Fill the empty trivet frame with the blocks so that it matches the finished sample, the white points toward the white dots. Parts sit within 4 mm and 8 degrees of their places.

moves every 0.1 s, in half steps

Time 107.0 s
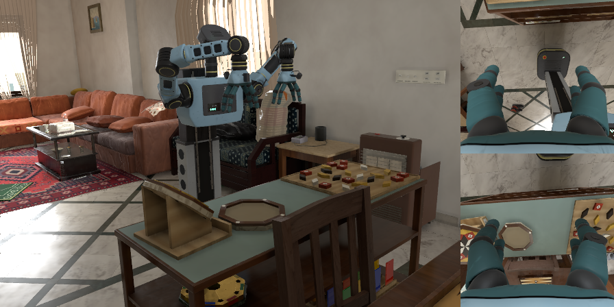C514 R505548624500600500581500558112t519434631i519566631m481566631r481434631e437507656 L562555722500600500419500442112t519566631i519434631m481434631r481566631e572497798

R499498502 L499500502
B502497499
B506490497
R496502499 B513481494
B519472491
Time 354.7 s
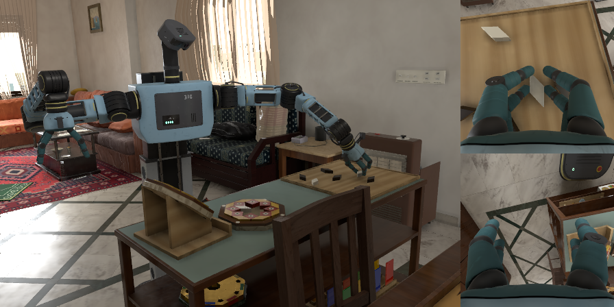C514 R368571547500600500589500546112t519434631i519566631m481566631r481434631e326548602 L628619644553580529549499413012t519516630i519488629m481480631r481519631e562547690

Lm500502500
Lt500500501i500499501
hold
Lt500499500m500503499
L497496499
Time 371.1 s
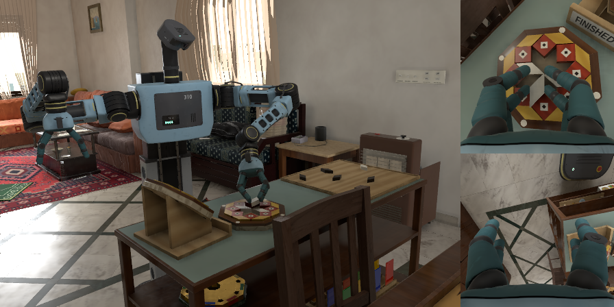C514 R368571546500600500589500546112t519434631i519566631m481566631r481434631e326548602 L513615561505579439401514510020t519518631i519482631m481481631r481518631e553544652

Lm500506499
hold
hold
L502502504
L500506504500498500500r500494498
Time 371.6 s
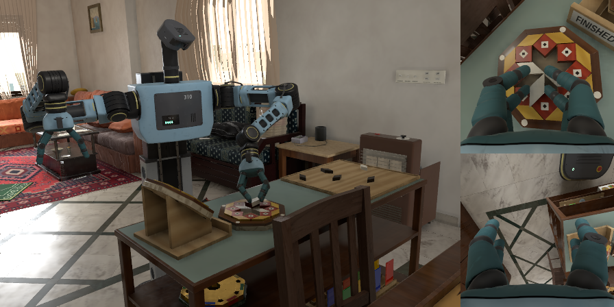C514 R368571546500600500589500546112t519434631i519566631m481566631r481434631e326548602 L513615561505579439401514510020t519518631i519482631m481481631r481519631e553544653

L500508504m500506498
L499510503
L501510502
L501508502
L501506502
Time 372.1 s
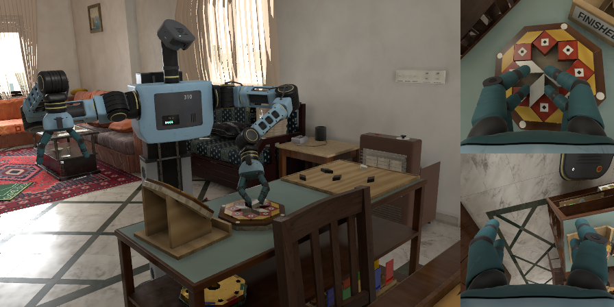C514 R368571546500600500589500546112t519434631i519566631m481566631r481434631e326548602 L513617561506579439401514509020t519518631i519482631m481481631r481518631e553545652

hold
L500502504
Lm500507498
hold
Lr500494499
hold
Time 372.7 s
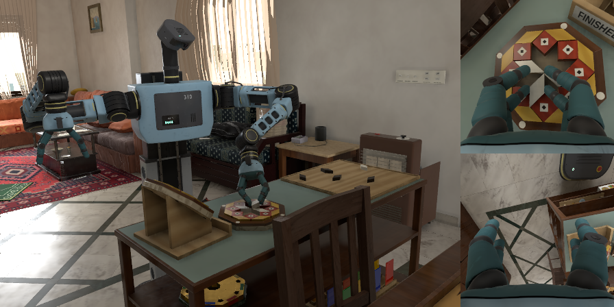C514 R368571546500600500589500546112t519434631i519566631m481566631r481434631e326548602 L513617561506579439401514509020t519518631i519482631m481481631r481518631e553546652

Lt500506500i500494500m500501498r500500499
Lt500507500i500493500m500499498r500502499
Lm500498498r500503499
Lm500497499r500503499
L504498503m500496500r500503500
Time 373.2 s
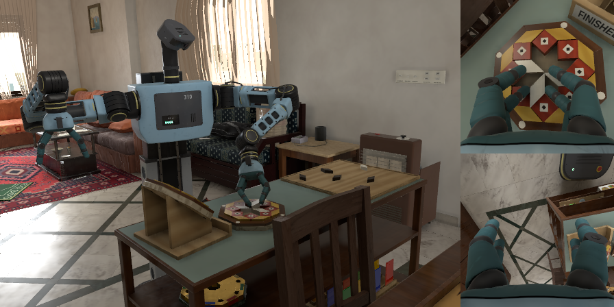C514 R368571546500600500589500546112t519434631i519566631m481566631r481434631e326548602 L513618562506579439401514509033t519525631i519476631m481480629r481521631e553546652

L505496502m500496501r500503501
L507496501m500497502r500503501
L509496500
L510496502m500499501
hold
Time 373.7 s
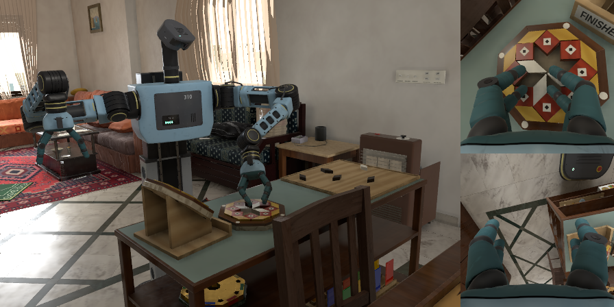C514 R368571546500600500589500546112t519434631i519566631m481566631r481434631e326548602 L514617561506579439401514509034t519525631i519475631m481475631r481525631e553545653

L504498503
L499498503
L496492502
L497478504
L503462507
